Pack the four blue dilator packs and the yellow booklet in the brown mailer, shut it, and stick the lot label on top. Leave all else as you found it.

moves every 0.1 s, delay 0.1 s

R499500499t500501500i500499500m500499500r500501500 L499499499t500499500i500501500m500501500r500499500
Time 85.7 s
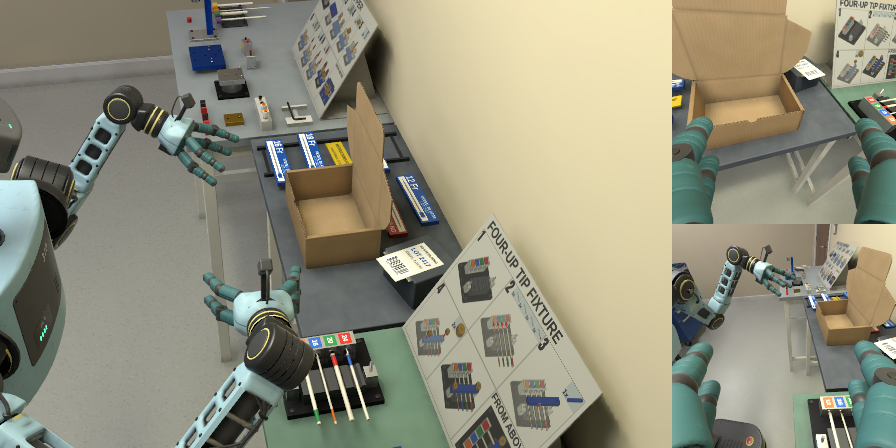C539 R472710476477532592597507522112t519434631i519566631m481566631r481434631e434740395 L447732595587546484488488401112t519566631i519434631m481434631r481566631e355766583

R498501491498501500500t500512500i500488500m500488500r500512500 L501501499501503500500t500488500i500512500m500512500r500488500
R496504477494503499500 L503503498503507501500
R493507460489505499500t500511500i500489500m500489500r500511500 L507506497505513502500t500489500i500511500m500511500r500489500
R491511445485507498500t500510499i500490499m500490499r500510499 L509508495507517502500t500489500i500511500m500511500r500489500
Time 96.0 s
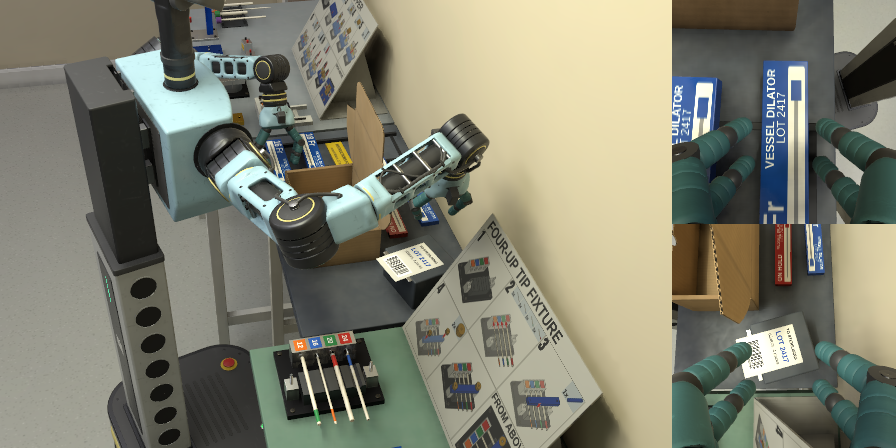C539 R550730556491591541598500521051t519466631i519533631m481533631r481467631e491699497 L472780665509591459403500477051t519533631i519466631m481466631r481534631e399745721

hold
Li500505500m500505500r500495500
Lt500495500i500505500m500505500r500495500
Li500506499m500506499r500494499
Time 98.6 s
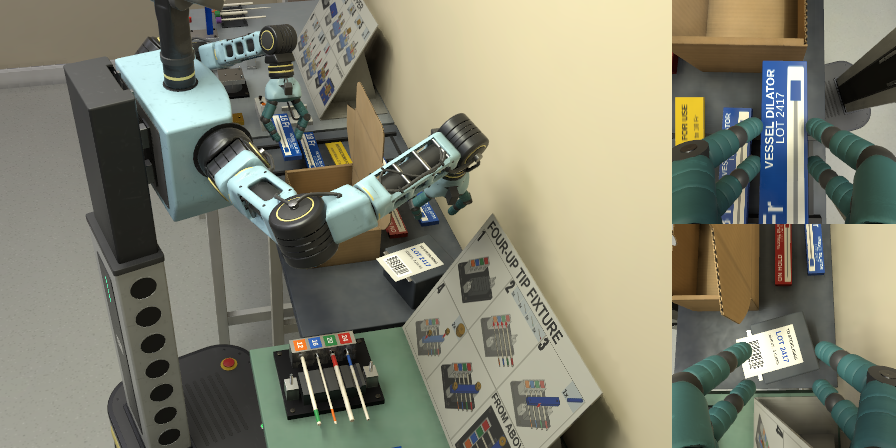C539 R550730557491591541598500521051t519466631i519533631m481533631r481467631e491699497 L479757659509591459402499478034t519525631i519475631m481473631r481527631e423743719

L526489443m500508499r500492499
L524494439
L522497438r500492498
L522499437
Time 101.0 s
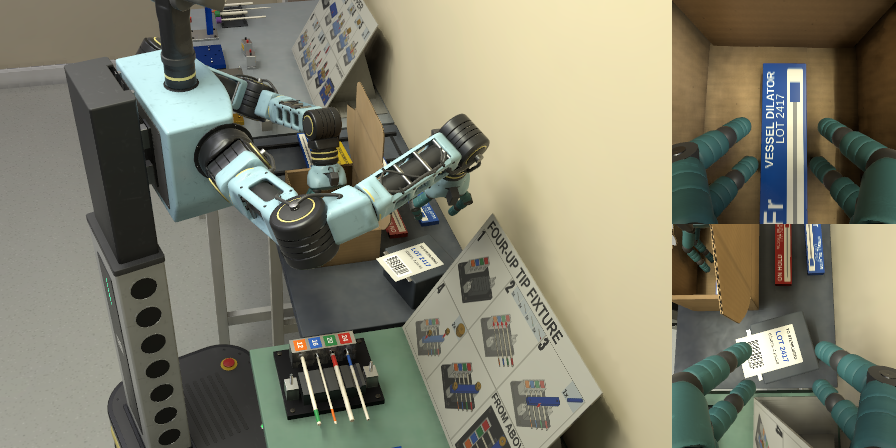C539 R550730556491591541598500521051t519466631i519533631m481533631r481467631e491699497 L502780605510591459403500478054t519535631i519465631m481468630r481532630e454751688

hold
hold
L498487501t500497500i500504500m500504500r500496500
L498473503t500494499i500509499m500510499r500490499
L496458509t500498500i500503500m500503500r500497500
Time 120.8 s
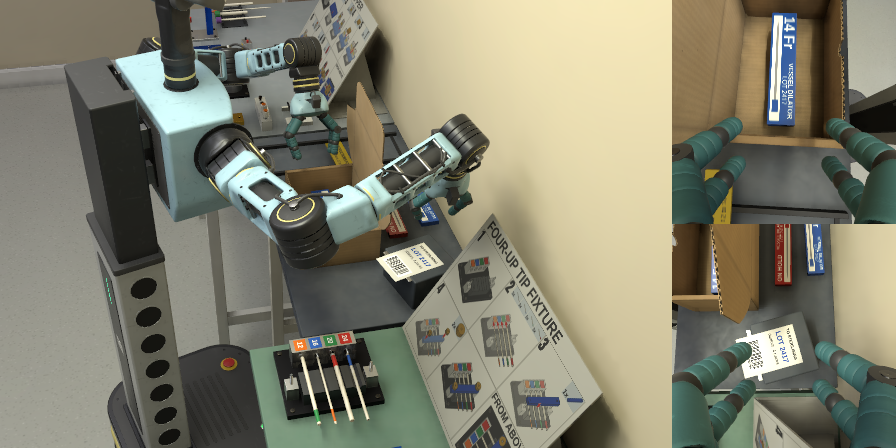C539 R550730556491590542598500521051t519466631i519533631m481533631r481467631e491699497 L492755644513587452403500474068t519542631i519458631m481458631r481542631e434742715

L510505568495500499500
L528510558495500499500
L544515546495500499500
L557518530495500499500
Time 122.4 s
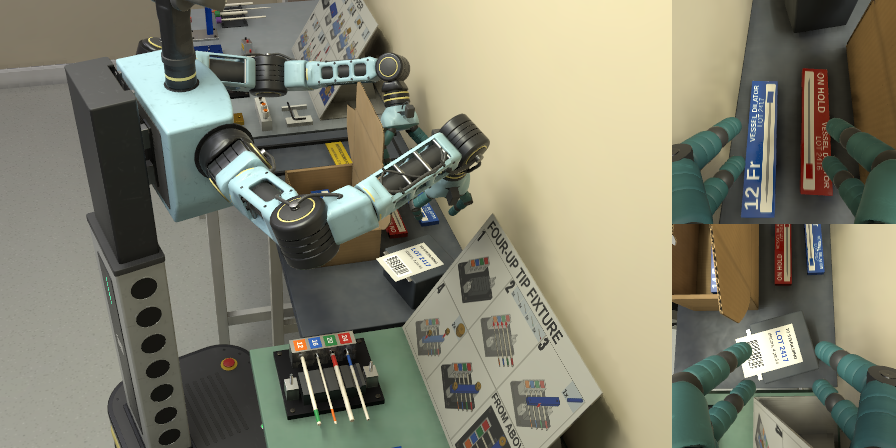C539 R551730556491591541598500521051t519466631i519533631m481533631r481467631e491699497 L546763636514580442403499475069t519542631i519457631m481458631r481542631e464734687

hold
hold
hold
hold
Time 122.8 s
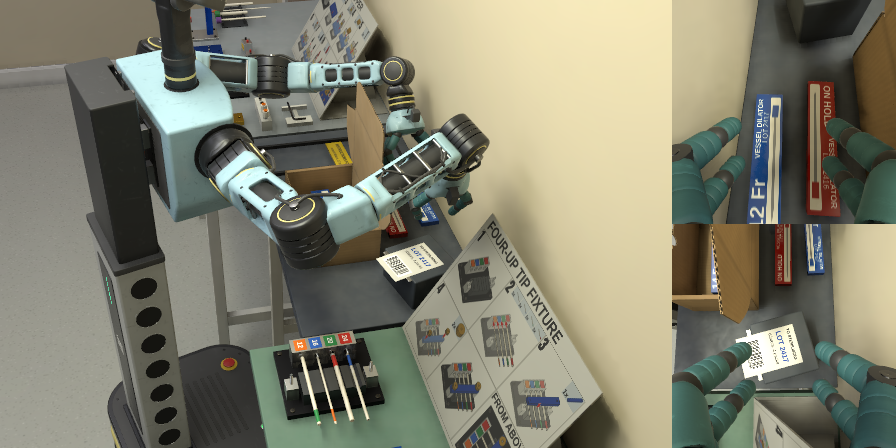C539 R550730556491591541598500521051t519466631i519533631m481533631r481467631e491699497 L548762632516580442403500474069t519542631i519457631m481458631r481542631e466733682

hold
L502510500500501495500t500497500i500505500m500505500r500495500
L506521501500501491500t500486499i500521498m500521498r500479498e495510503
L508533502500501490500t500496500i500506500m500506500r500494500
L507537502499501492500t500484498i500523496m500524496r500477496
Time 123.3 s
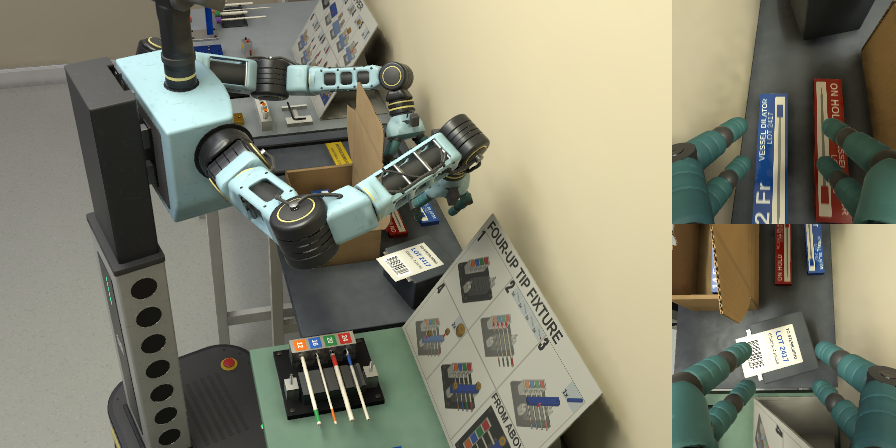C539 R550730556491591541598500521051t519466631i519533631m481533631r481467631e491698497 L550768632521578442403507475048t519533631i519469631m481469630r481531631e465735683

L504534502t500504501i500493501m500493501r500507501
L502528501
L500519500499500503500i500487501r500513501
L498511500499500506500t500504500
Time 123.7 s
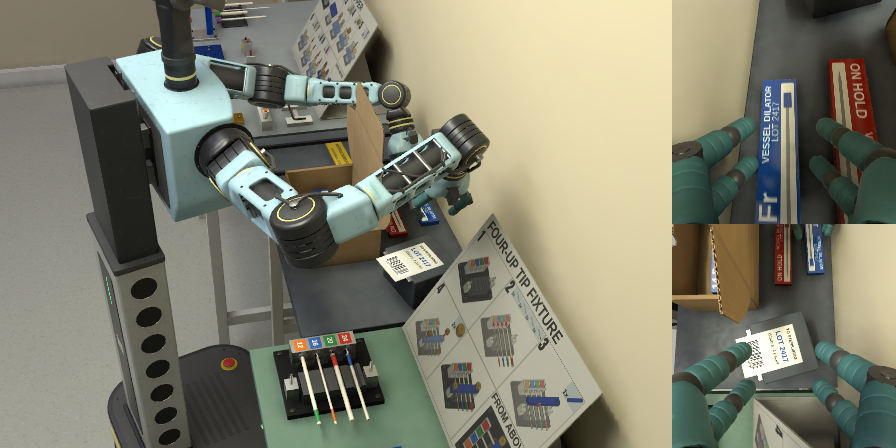C539 R551730556491591541598500521051t519466631i519533631m481533631r481467631e490698497 L552778633522577440403509476055t519536632i519465631m481465631r481535631e464739681

L497505500499500506500
Li500499500
L498500500
Lt500494500i500506500m500506500r500494500
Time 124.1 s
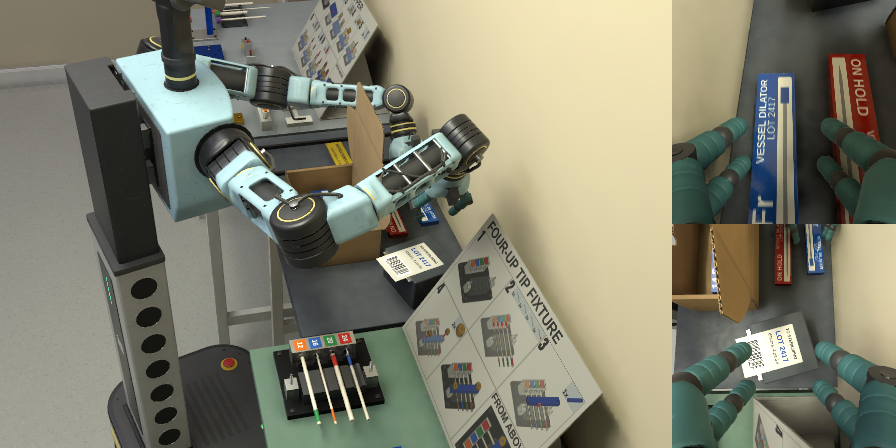C539 R551730556491591541598500521051t519466631i519533631m481533631r481467631e491698497 L551780633518578440403504476060t519538631i519462631m481463631r481538631e465738679

Lt500488500i500512500m500512500r500488500
Lt500495500i500505500m500504500r500495500
Lt500491498i500515497m500515497r500485497
Lt500496500i500505500m500504500r500496500
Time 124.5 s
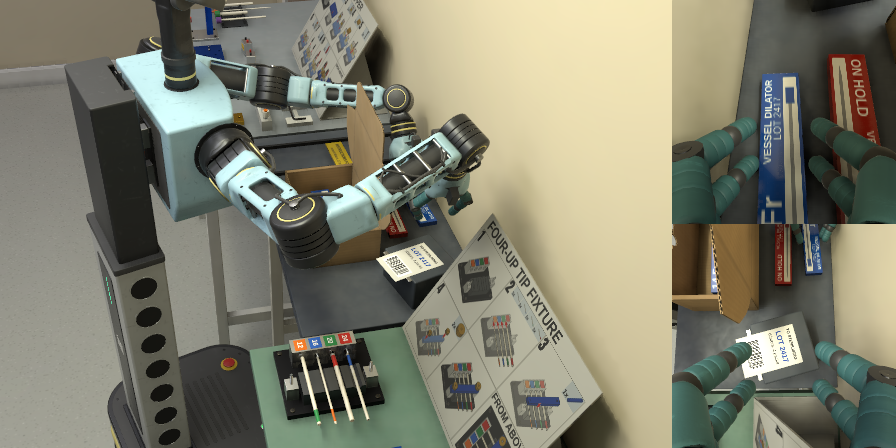C539 R551730556491591541598500521051t519466631i519533631m481533631r481467631e491698497 L552780633518578440403504476042t519529631i519471631m481471631r481529631e466737679

Lt500490498i500514497m500515497r500486497
Lt500482494i500525491m500527490r500473491
Lt500501500i500498501m500501500r500499500
L498499501m500496501r500503501
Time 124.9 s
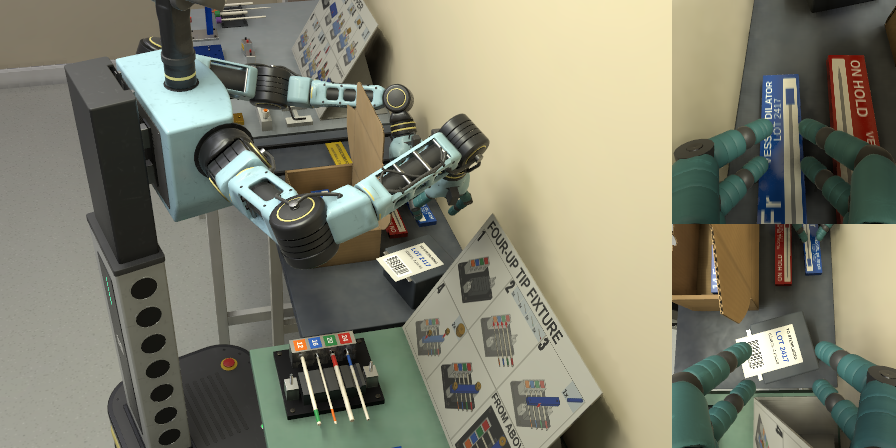C539 R550730556491591541598500521051t519466631i519533631m481533631r481467631e491698497 L551779632518578440403504476009t519515627i519490626m481480630r481519629e466737679

L497491500m500494502r500508503
L495480500m500494502r500509503
L492468499m500496501r500508502
L489462498m500499500r500502500
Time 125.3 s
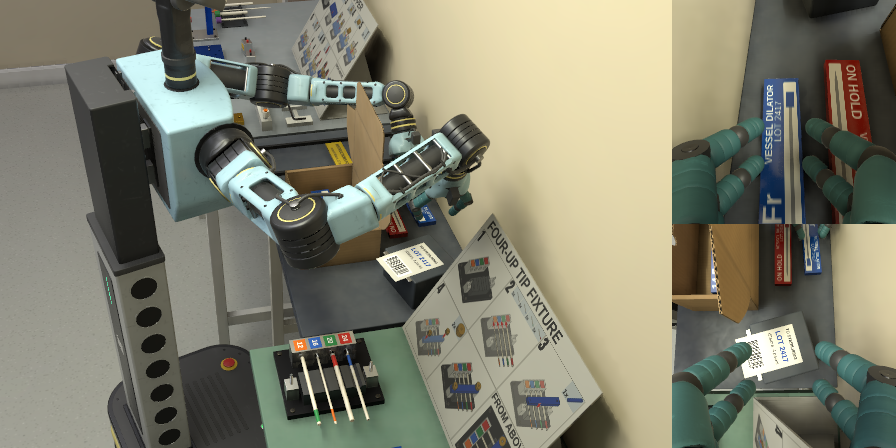C539 R551730556491591541598500521051t519466631i519533631m481533631r481467631e491698497 L551776633518578440403504476033t519525631i519476631m481474632r481526631e465737680

L489464498i500499500r500499500
L491471498
L494482499m500501500
hold
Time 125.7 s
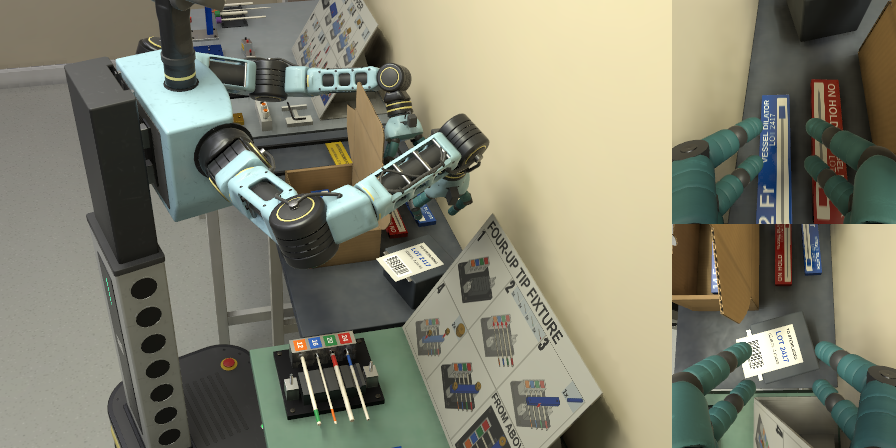C539 R550730556491591541598500521051t519466631i519533631m481533631r481467631e491698497 L548764632519578440403504476035t519525631i519475631m481474631r481526631e465735684

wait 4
L498499501
hold
hold
hold
L501508500498499501500t500506501i500494500m500494500r500506500
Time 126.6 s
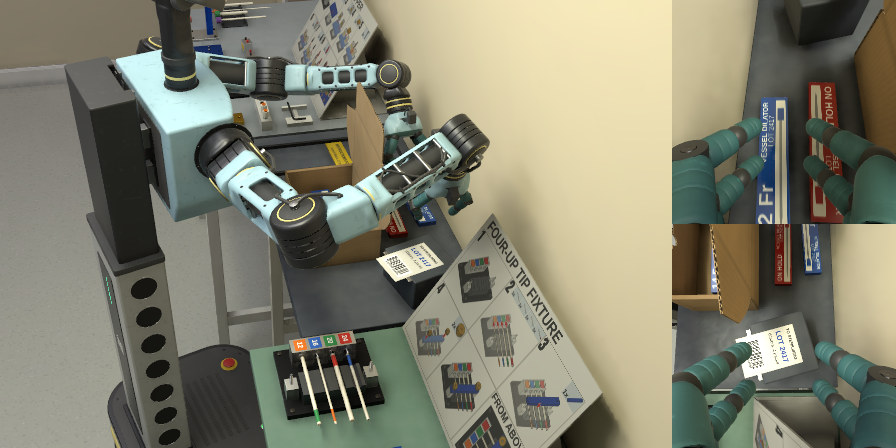C539 R551730556491591541598500521051t519466631i519533631m481533631r481467631e491698497 L548763632518578440403504476035t519525631i519475631m481474631r481526632e464735684

L504518500497498501500t500510501i500490500m500490500r500510500
L506526500496498501500t500509500
L506529501
L505528501498499500500
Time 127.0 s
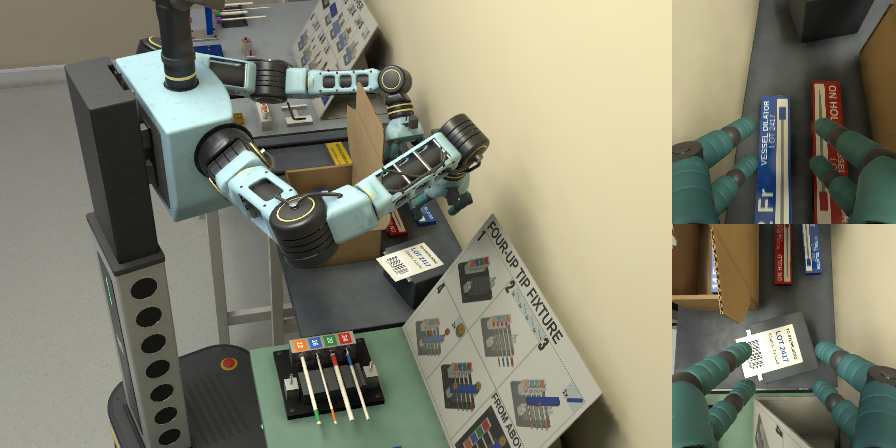C539 R550730556491591541598500521051t519466631i519533631m481533631r481467631e491698497 L549768632518576438403502474050t519533632i519467631m481467631r481533632e465736682

L503527501
L502524501
L500521501
L499513501
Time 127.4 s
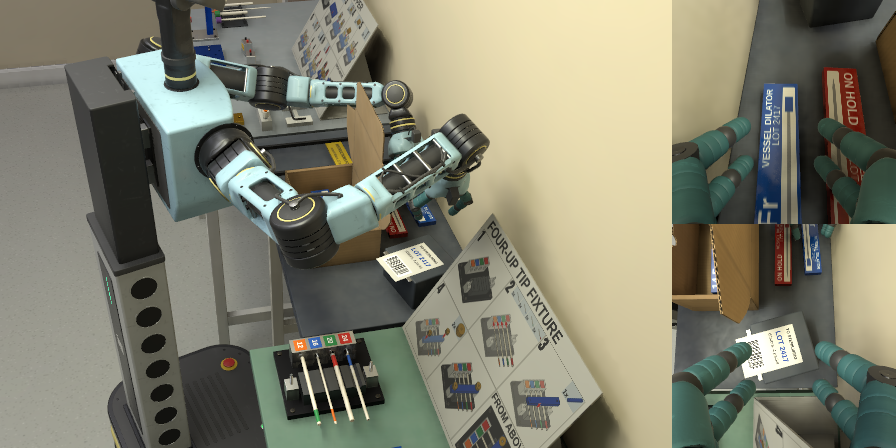C539 R550730556491591541598500521051t519466631i519533631m481533631r481467631e490698497 L551778632518575437404501474054t519535631i519465631m481465631r481535631e465739678

hold
hold
Lt500495500i500505500m500505500r500495500
hold
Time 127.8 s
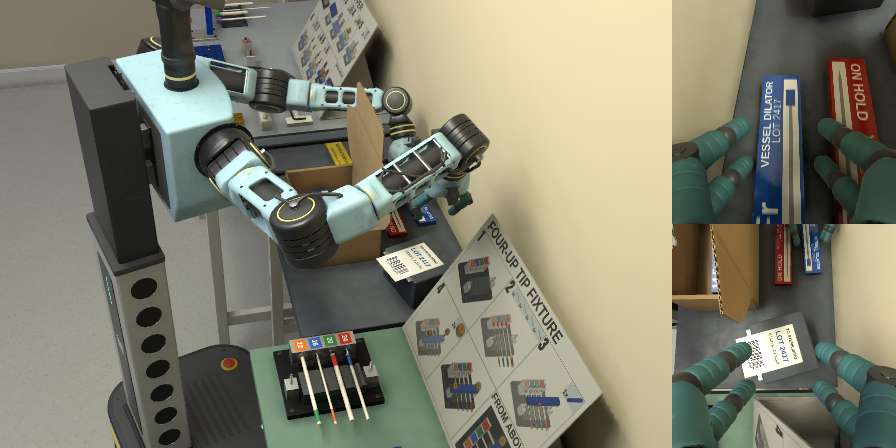C539 R550730556491591541598500521051t519466631i519533631m481533631r481467631e491698497 L551781632518575437404501474054t519535631i519465631m481465631r481535631e465739678

Lt500495500i500505500m500505500
Lt500495500i500505500m500505500r500495500
Lt500495500i500505500m500506500r500495500
Lr500495500
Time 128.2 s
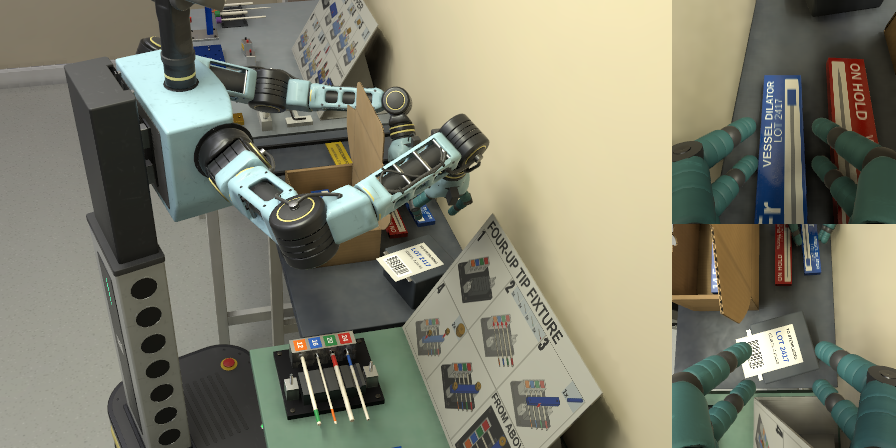C539 R550730556491591541598500521051t519466631i519533631m481533631r481467631e491698497 L551781632518575437404501473042t519529631i519471631m481470631r481533632e465739678

Li500503500r500494500
Li500501500r500497500
L499499500t500496499i500506498m500506498r500493498
L497490500t500499500i500501500m500501499r500495499
L495479499r500494499e499495510
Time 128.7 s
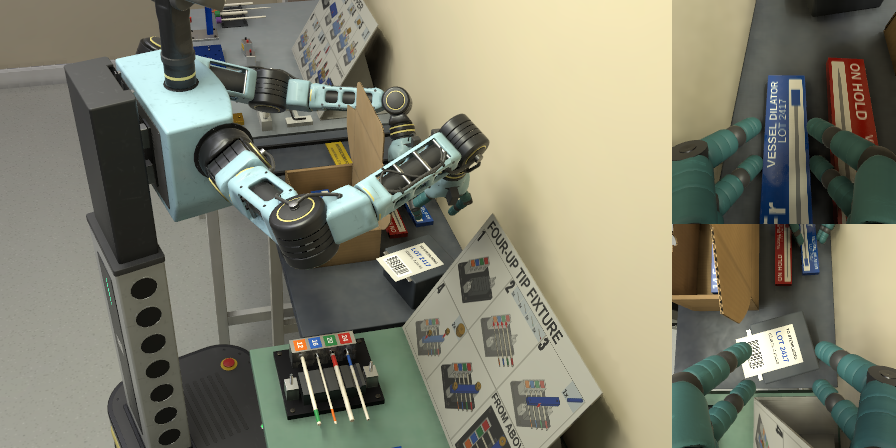C539 R550730556491591541598500521051t519466631i519533631m481533631r481467631e491698497 L551781632518575437404501473033t519524631i519476631m481474631r481529631e465739678

L493467499r500494500
L491462499
L491464499t500501500m500503500r500495499
L493471499r500495499
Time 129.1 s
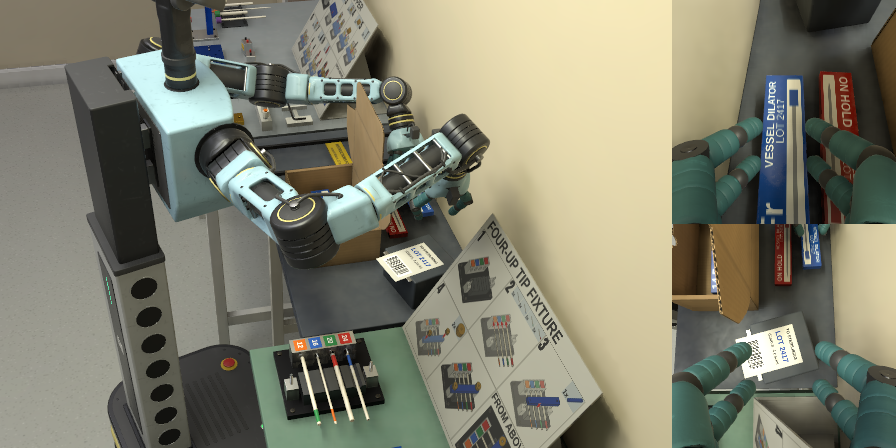C539 R550730556491591541598500521051t519466631i519533631m481533631r481467631e491698497 L549771632519575437404502473034t519525631i519475631m481472631r481527632e464737683

L495481499m500504500r500495499
Lm500505500r500495499
Lm500506499
hold
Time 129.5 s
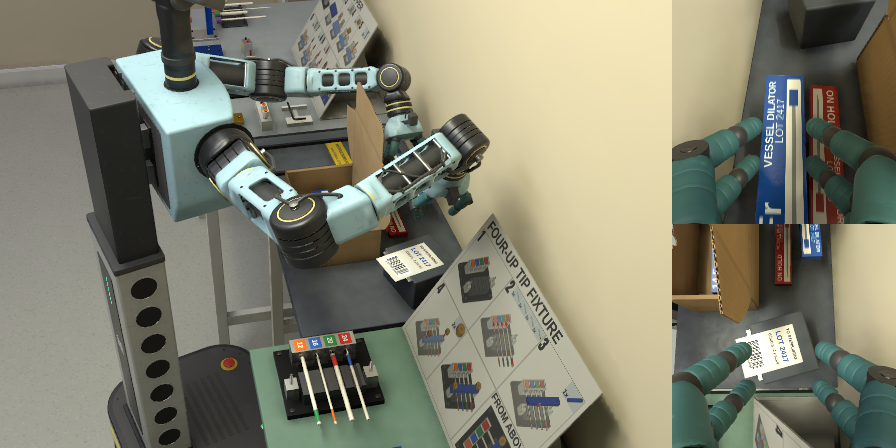C539 R551730556491591541598500521051t519466631i519533631m481533631r481467631e491698497 L548765631519575437404502473035t519526631i519475631m481472632r481526631e464736684

Lm500506499r500494499
Lm500507499
L495500506
L489502516m500508498
L480504531500501500500
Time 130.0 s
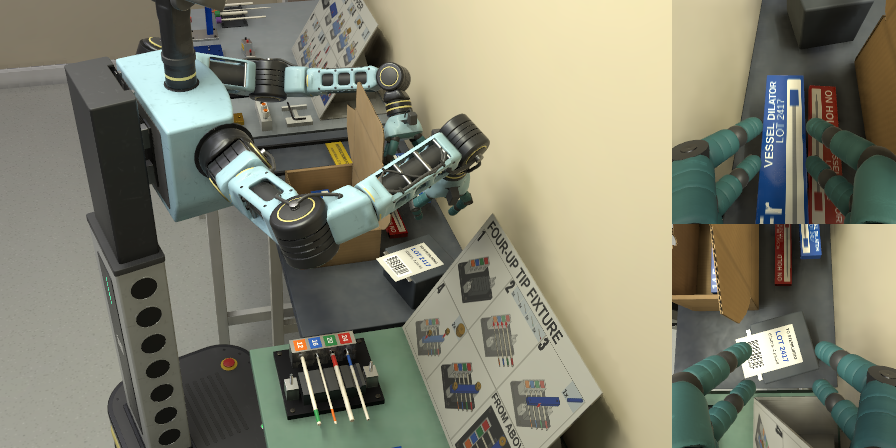C539 R551730556491591542598500521051t519466631i519533631m481533631r481467631e491698497 L547765633519575437404501473035t519526631i519475631m481472632r481527631e463737686

L472506543m500508498r500493499
L467508552
L464509555m500508498r500492498
L463509557500502501500e466509536
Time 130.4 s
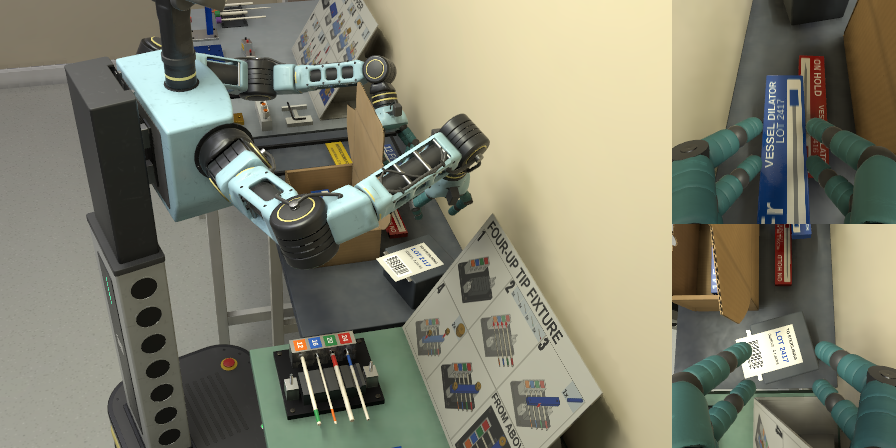C539 R550730556491591542598500521051t519466631i519533631m481533631r481467631e491698497 L538767648519575437404502474035t519526631i519475631m481473631r481527632e454742697

L463509557m500508498
L460507555m500509498
L456502551r500491498
L450494539
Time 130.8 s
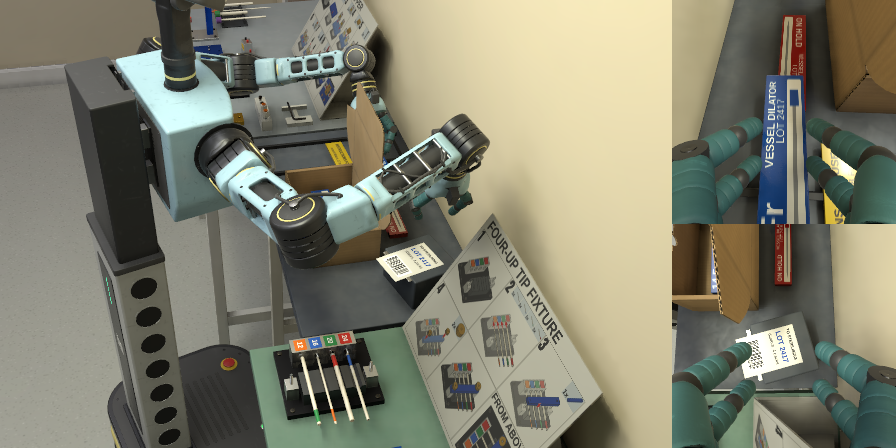C539 R551730556491591542598500521051t519466631i519533631m481533631r481467631e491699497 L525770667518575437403502475035t519526631i519475631m481473631r481527631e441745709

L444484523500502501500
L441475506
L441470492m500510498r500490497
L446467479
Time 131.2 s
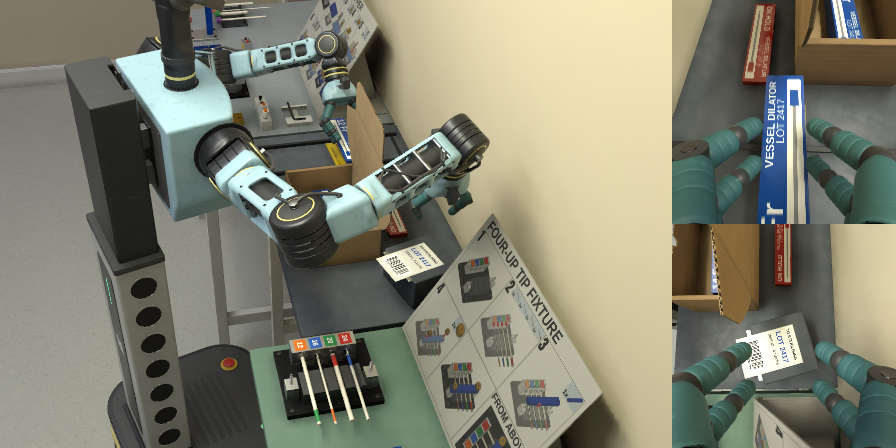C539 R550730556491591542598500521051t519466631i519533631m481533631r481467631e491699497 L507763671517576437403502476035t519526631i519475631m481473631r481527631e425745717

L452467467e476493512
L463471456
L474476446499501500500r500490498
L486481439m500511498
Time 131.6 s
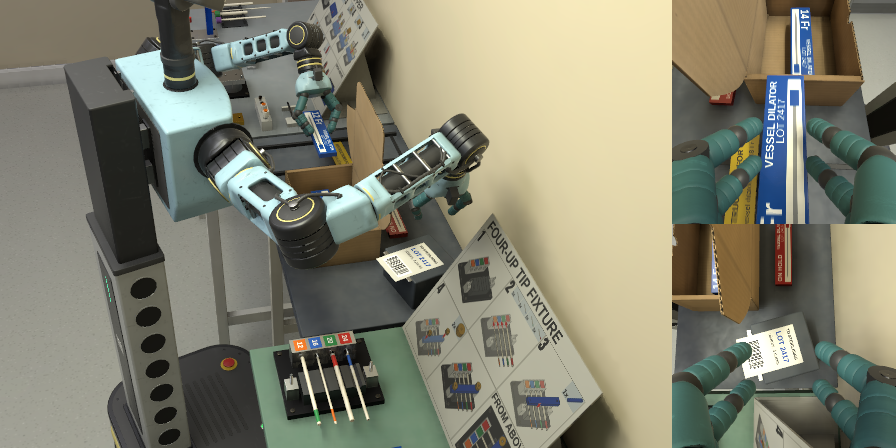C539 R550730556491591541598500521051t519466631i519533631m481533631r481467631e491699497 L494754659517576437403502476035t519526631i519475631m481473631r481527631e420744720

L496486435r500489498
L504491433
L510496433
L513501433m500511497
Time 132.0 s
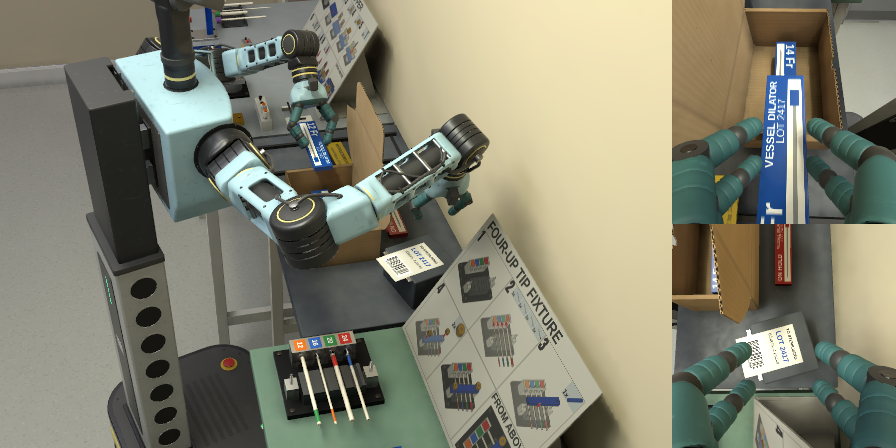C539 R550730556491591541598500521051t519466631i519533631m481533631r481467631e491699497 L494750637516576437403502476035t519526631i519475631m481473631r481527631e433745714

L515506434m500512497r500488497
L515515437
L514525442
L511535452
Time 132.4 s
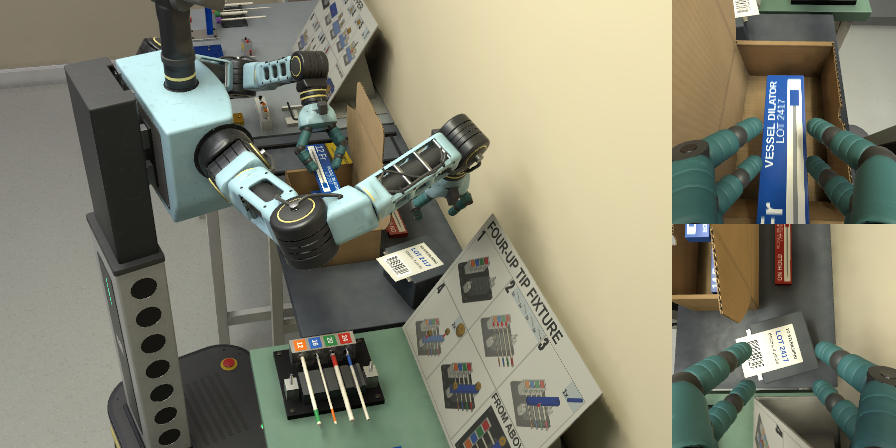C539 R551730556491591541598500521051t519466631i519533631m481533631r481467631e491699497 L500755616516576437403501477035t519526631i519475631m481473631r481527631e446747703

L507541465
L503540479m500513497r500487497
L501534489
L500524496
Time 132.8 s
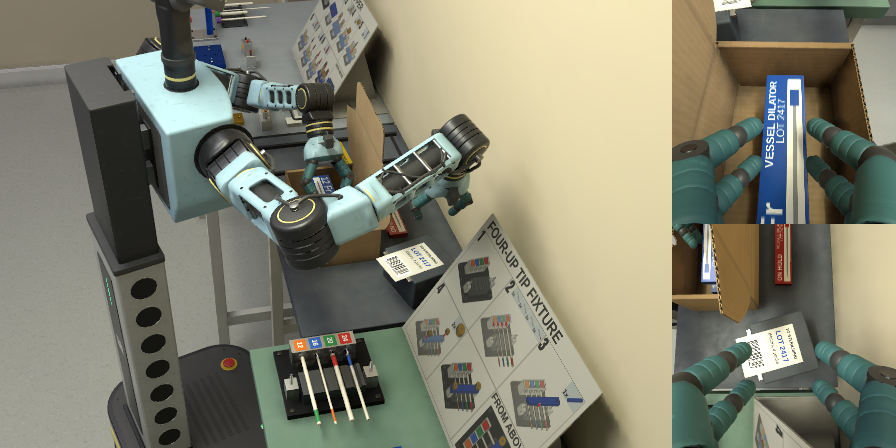C539 R550730556491591541598500521051t519466631i519533631m481533631r481467631e491699497 L502766607516576437403501477035t519526631i519475631m481474631r481527631e447751697

L499513499
Lt500509500i500490500m500503498r500497498
Lm500501498r500499499
Lm500500498r500500499
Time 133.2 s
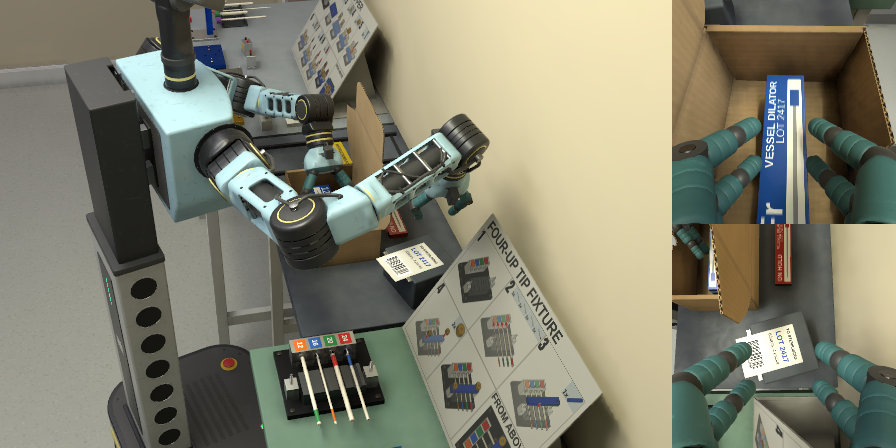C539 R550730556491591541598500521051t519466631i519533631m481533631r481467631e491699497 L502771606517575436403502477047t519532631i519469631m481473631r481527631e446754697

Lm500499499r500501499
Lm500498500r500502499
Lm500497500r500503500
Lm500495501r500505501
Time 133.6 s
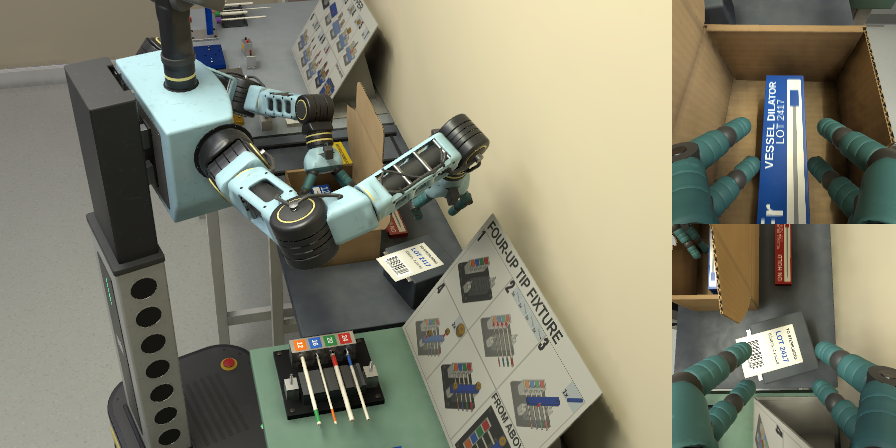C539 R550730556491591541598500521051t519466631i519533631m481533631r481467631e491699497 L502771606517575437403502476053t519535631i519465631m481471630r481529630e446754697

Lm500495501r500505501
Lm500495501r500504501
Lr500503500
hold
hold
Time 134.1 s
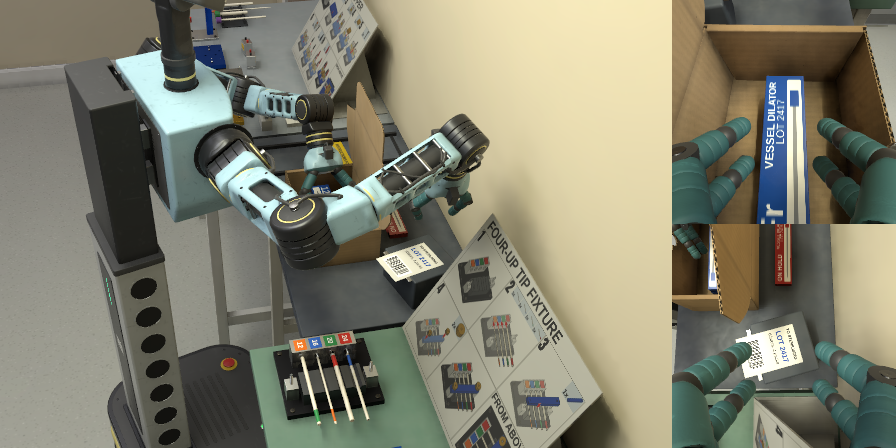C539 R550730556491591541598500521051t519466631i519533631m481533631r481467631e491699497 L502771606517575437403502476053t519535631i519465631m481465631r481535631e446754697

L497486505t500497500i500504500m500505500r500495500
L495472513t500494500i500510499m500510499r500489499
L491463529t500498500i500503500m500503500r500497500
L487463544t500501500i500498500m500498500r500502500
L484470556501500500500t500503500
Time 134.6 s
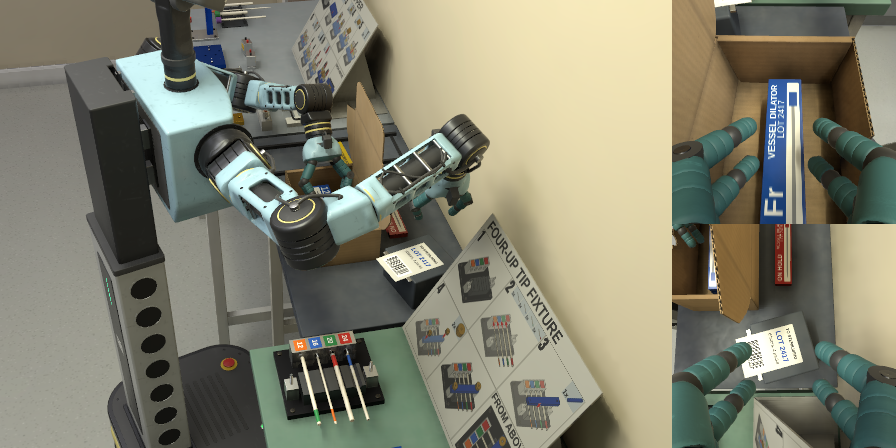C539 R551730556491591542598500521051t519466631i519533631m481533631r481467631e491699497 L501763612517575437403502476044t519531631i519471631m481471631r481529631e444750702

L482477563
L481484567502500501500
L482489569
L485494570502500501500
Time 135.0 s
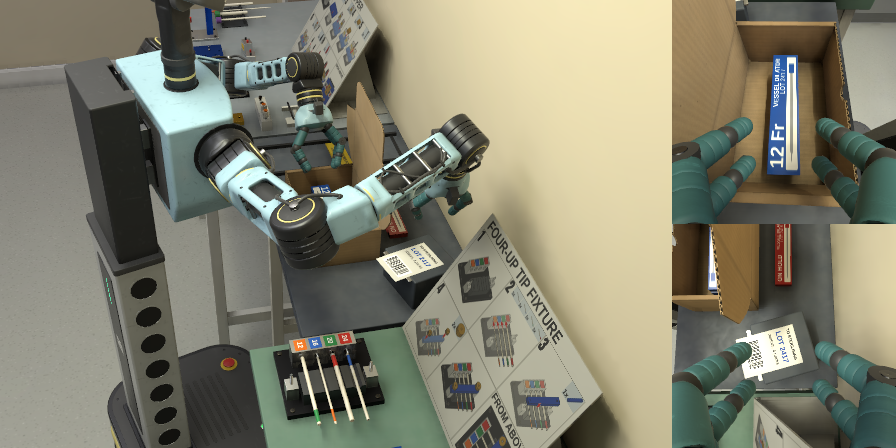C539 R550730556491591542598500521051t519466631i519533631m481533631r481467631e491699497 L495755633518576438403502476051t519533631i519467631m481467631r481533631e432747714

L491499570502500501500
L502508567503500501500
L514516562504500502500
L529522553507500503500
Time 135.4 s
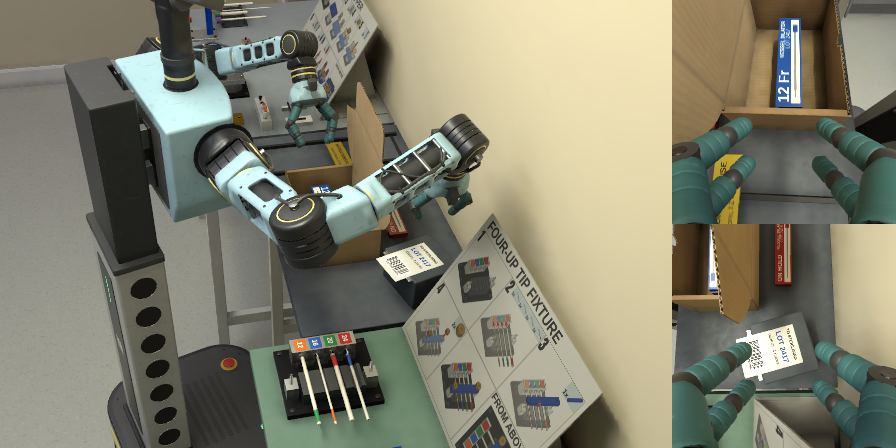C539 R550730556491591542598500521051t519466631i519533631m481533631r481467631e491699497 L494756655517578439403502475051t519533631i519466631m481467631r481533631e421744720

L539524544511500504500
L541520532513500504500
L535514522513501504500
L522507512
